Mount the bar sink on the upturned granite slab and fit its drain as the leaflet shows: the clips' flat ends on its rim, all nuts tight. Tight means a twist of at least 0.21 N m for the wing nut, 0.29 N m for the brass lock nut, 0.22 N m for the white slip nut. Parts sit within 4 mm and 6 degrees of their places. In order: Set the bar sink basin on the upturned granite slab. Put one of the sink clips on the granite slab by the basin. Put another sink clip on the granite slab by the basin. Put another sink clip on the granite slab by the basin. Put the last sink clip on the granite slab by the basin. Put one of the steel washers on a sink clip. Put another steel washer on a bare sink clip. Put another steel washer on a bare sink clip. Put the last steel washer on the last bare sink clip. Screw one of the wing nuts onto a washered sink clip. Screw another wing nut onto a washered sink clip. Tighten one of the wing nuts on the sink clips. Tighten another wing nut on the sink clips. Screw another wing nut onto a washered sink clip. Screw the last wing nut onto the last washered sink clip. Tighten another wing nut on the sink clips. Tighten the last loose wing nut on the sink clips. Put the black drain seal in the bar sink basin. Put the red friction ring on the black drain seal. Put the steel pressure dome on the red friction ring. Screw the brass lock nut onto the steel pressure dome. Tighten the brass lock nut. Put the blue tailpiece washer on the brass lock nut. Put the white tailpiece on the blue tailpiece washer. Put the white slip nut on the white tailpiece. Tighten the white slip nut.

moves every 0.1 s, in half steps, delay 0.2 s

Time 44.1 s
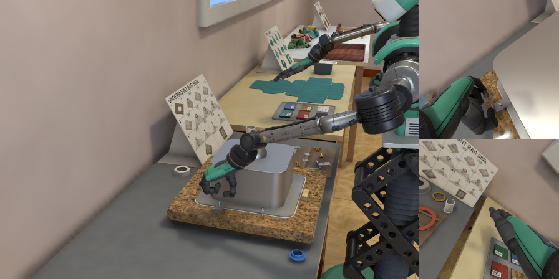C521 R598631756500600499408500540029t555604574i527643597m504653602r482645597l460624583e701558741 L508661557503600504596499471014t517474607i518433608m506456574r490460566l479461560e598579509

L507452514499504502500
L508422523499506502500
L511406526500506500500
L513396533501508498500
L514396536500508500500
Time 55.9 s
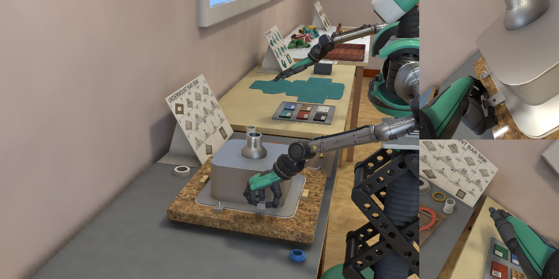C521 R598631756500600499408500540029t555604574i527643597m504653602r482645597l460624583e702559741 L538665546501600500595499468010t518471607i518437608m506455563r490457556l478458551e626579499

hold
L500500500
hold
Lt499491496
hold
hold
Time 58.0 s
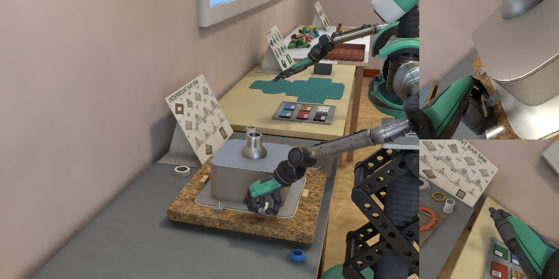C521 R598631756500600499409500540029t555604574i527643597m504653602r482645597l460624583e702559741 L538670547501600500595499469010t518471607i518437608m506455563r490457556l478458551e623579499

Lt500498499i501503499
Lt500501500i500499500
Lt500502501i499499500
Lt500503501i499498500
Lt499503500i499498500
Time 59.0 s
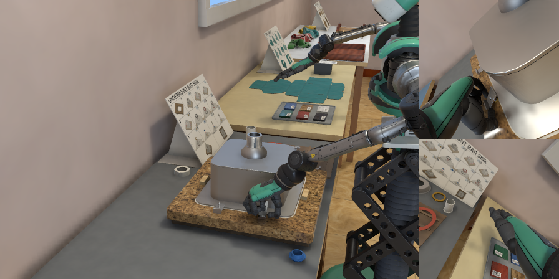C521 R598631756500600499408500540029t555604574i527643597m504653602r482645597l460624583e702559741 L539672546501600499595499469016t517475607i517432608m506456564r490458557l478459552e621578500

L500488500m500500505l501501504
L500482500m500500504r500501505
L500472500l500500502
L501466498
L498456495m500500501l500500501
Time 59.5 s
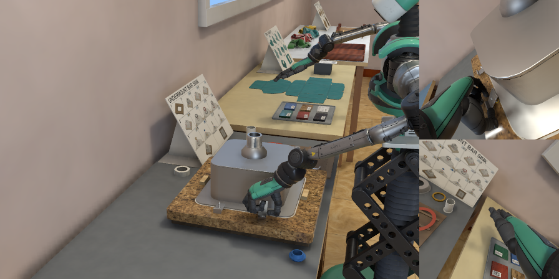C521 R598631756500600499408500540029t555604574i527643597m504653602r482645597l460624583e702559741 L538669546501600499595499469015t517474606i517432608m506456573r490460565l479461558e623577499

L497456492
L499470493
hold
hold
L500500500
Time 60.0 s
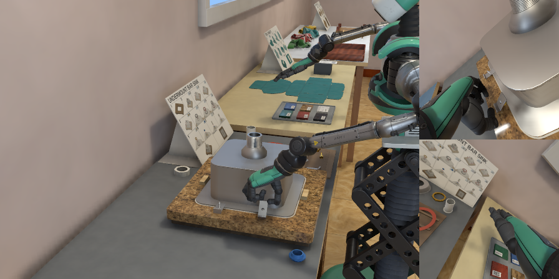C521 R598631756500600499408500540029t555604574i527643597m504653602r482645597l460624583e702559741 L538660545501600500595499469015t517474606i517432608m506456574r490460566l479461559e627576498

hold
L503500510t500495500i500505500
L507502525502498501500
L512504535i500506500
L511506530t500498500i501506500
L507510520i501506500
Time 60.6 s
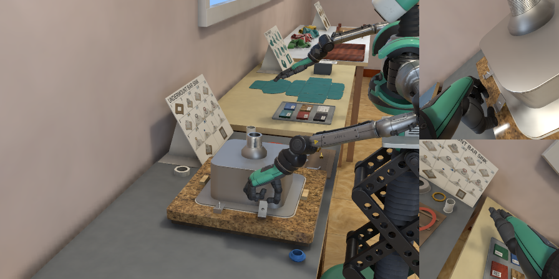C521 R598631756500600499408500540029t555604574i527643597m504653602r482645597l460624583e702559741 L539661548501600500595500470009t517470606i518436608m506456574r490460566l479461559e626577499

L503516510t500498500i501506499
L500518504t500497500i500506500
L500516500t500496500i500505500
L502512501t500496500i500505500
L502510501t500496500
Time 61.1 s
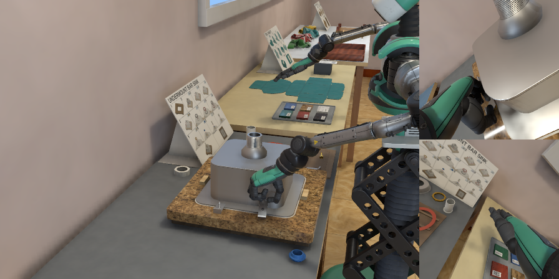C521 R598631756500600499408500540029t555604574i527643597m504653602r482645597l460624583e702559741 L540664552500600500595500470001t517467606i519445608m506456574r490460566l479461559e624577499

L500510500t500497500i500502499
L500510500t500497500
L500510500t500496500
L500508500t500495500
L501508498t500499499i500501499
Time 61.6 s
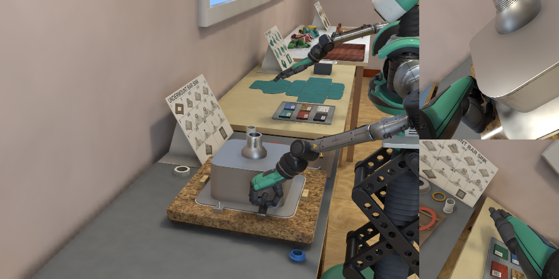C521 R598631756500600499408500540029t555604574i527643597m504653602r482645597l460624583e702559741 L540667552500600500595500470000t517462607i519448608m506456574r490460566l479461559e622577499

L500510500t501498498i501503498m500500498r500500499l500500499
L500510500m500500497r500500497l500500497
L500508500m500500497
Lt500498499i500503499m500500497r500500497l500500498
L500494500m500500497r500499498l500499498
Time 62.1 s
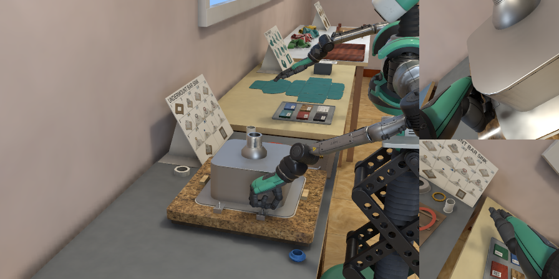C521 R598631756500600499408500540029t555604574i527643597m504653602r482645597l460624583e702559741 L540669552500600500595500470000t518460606i520449607m506456572r490460564l478461557e621577500

L499482497t500499499i500501499m500500498l500500499
L498468495t500504500i499494500m500500502r500500502l501500501
L495460485t500510500i498487500m500501504l500500502
L489458470t500512501i498485500l500500503e528498494
L487468467m500500502r500500502e523502496
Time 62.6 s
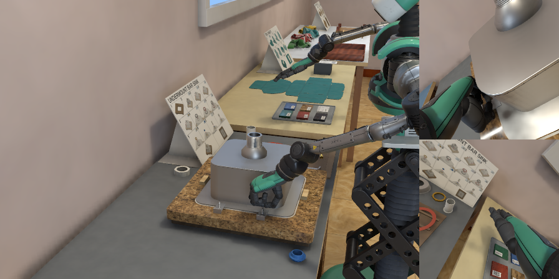C521 R598631756500600499408500540029t555604574i527643597m504653602r482645597l460624583e702559741 L540665551500600500595500470000t517462606i519446607m507456570r491460563l479460556e624576499

L493482480t500504500m500500502
Lr500500502l500500501
hold
L500500500l501501501
hold
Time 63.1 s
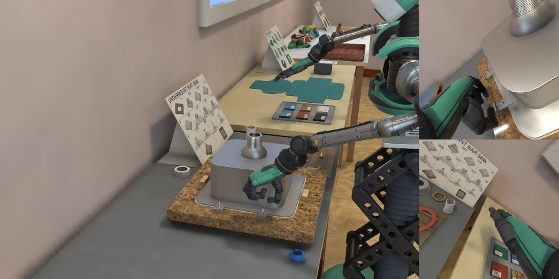C521 R598631756500600499408500540029t555604574i527643597m504653602r482645597l460624583e702559741 L539660546500600500595500470013t517473606i517433607m507457574r491460566l478460559e628577498

Rt511492504i498496505m500493508r500499502
Rt523467521i494484516m499460523r501479517l501490509
Rt514437538i491472522m500411511r504426519l507456521
Rt479415545i491471519m501406471r507402483l516423501
Rt441415529i494478512m502438454r507425453l517430468
Rt447446511r503471455l505461459
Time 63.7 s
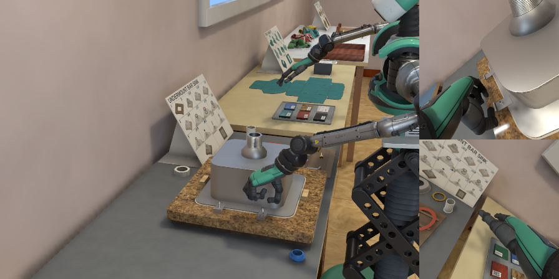C521 R598631756500600499408500540028t576559604i519622616m504583623r485592620l466595602e702559741 L539660546500600500595500470013t517473606i517433607m507457574r491460566l479461560e628577498

Rt468472498l506492473
Rm501499493r500499493l504500491
Rt495496499r500500496l502501497
Rm500500496
hold
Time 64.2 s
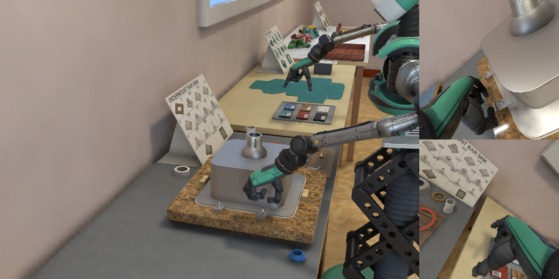C521 R598631756500600499408500540070t517489623i515604624m506544577r490540568l478538561e702559741 L539660546500600500595500470013t517473606i517433607m507457574r491460566l479461560e628577498

hold
hold
R499512482t500504501i500495501 L496480505500498500500
R495528464t500510501i500490501 L491458511
R493546441500498500500t500513501i500488501 L486432518500496500500
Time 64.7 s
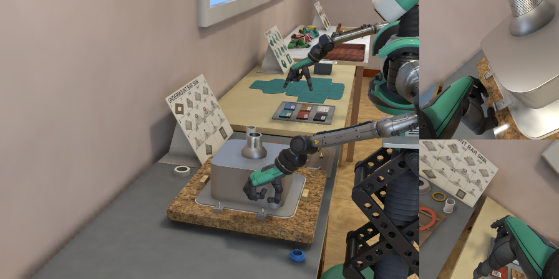C521 R598632755500600499409500540069t515489623i515602625m506544574r490540567l479539560e702559742 L538659546501600500596500471013t517473606i517433607m507457574r491460566l479461560e628577498

R492556428t500512499i500492499 L483418521
R491564416500498500500t500510493i500492490 L481408527500496500500
R490568412500498500500t500512486i500490485 L481406527500496500500
R488568411500496500500t500510484i501490484 L481416525500496500500
R489570409t501509489i502490491 L483432521498496499500
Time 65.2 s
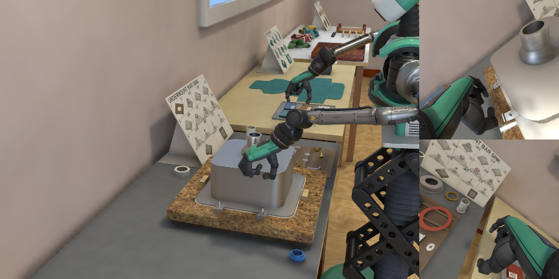C521 R595646737500600499408500539039t515510618i515583617m506544574r490540567l479539560e696566745 L534639552500600500596500474013t517473606i517433607m507457574r491460566l479461560e627576498

R489568409t502512494i502490496 L485456520500496500500
R491568410500498500500t501510498i501490499 L487476516500496500500
R491568410t501511499i501489500 L492490510
R490568412502496501500i500495500
R492564419i501495500
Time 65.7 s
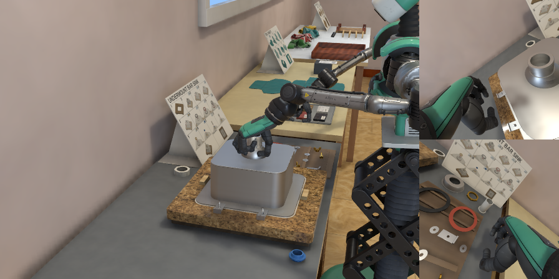C521 R593663714500600499407500537015t517526606i517567608m506544574r490540567l479539560e685584748 L531629556500600500597500477013t517473606i517433607m507457574r491460566l479461560e623575499

R491554432500498500500t500503501i500499500
R495542448t499499499i501493497m500500499r500500498l500500499
R496530466t500498500i500498500m500500501r500500499
R499516482t500501500m500500501
Rt501509497i501493497m500500499r500500499l500500499
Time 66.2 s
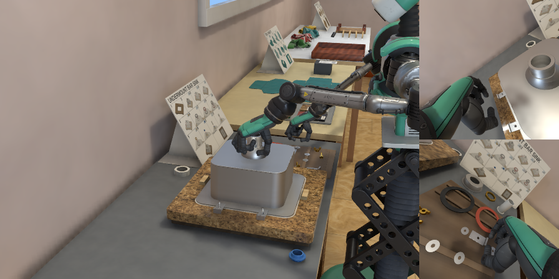C521 R591675699500600499407500536007t517530606i518560607m506543574r490540566l479539559e676601744 L531629556500600500597500477013t517473606i517433607m507457574r491460566l479461560e622575499

Rt500501500i500501500m500501500r500500501l500500501
Rt500500501
Rm500500501r500500501
hold
hold
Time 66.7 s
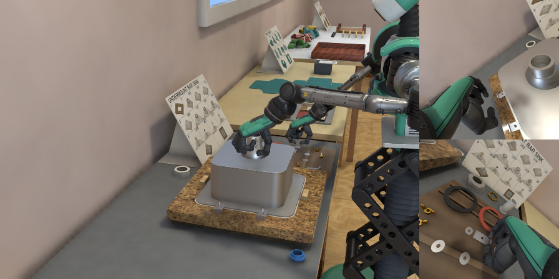C521 R591676698500600499407500536005t517533607i518562608m506544574r490540566l478539560e676602744 L531629556500600500597500477013t517473606i517433607m507457574r491460566l479461560e623575499

R498508499500498500500
R496516499e492504499
R495522496
R494520498
R496522499502500501500
R500524500
